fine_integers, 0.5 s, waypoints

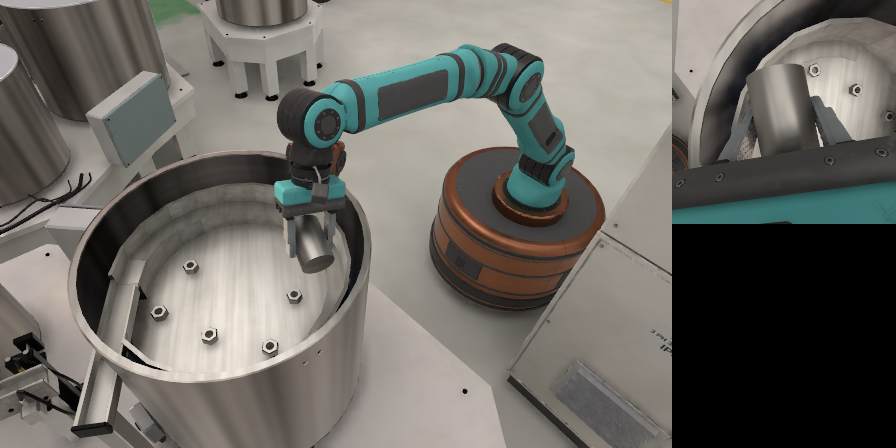R 809 -673 552, 37 1 -93, 50 -85 18, 60. Camera 1294 -569 1141, -68 -8 -73, -12 99 0
80902,-67304,55163,28826,8330,5513,5961

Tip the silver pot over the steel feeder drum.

83511,-76899,46655,28691,3722,8589,4958
